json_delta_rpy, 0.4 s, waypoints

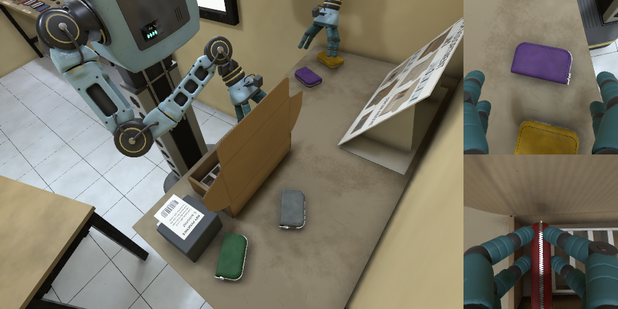R 435 8 138, 58 -1 -82, -2 -100 0, 8, tips 19 -14 129, 19 10 128, -19 18 130, -19 -17 130. L 365 451 103, -1 -50 -87, -98 19 -10, 112, tips 19 66 131, 19 -66 131, -19 -66 131, -19 66 131. Base. Camera 770 -396 659, -49 39 -78, 75 64 -16

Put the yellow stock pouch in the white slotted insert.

{"right": {"position": {"x": -0.2, "y": -0.1, "z": -1.1}, "rotation": {"roll": -0.1, "pitch": 0.1, "yaw": 0.1}, "thumb": {"thumb_x": 0.0, "thumb_y": 0.0, "thumb_z": 0.1}, "index": {"index_x": 0.0, "index_y": -0.3, "index_z": 0.1}, "middle": {"middle_x": 0.0, "middle_y": -7.5, "middle_z": -2.8}, "ring": {"ring_x": 0.0, "ring_y": 7.7, "ring_z": -2.6}}, "left": {"position": {"x": 6.5, "y": 74.0, "z": -32.1}, "rotation": {"roll": 15.9, "pitch": 2.7, "yaw": -9.8}, "thumb": {"thumb_x": 0.0, "thumb_y": -0.5, "thumb_z": -0.1}, "index": {"index_x": 0.0, "index_y": 0.8, "index_z": -0.4}, "middle": {"middle_x": 0.0, "middle_y": -0.1, "middle_z": 0.6}, "ring": {"ring_x": 0.0, "ring_y": -0.3, "ring_z": 0.0}}, "base": {"forward": 0.1, "left": 0.0, "turn_left": 0.0}}
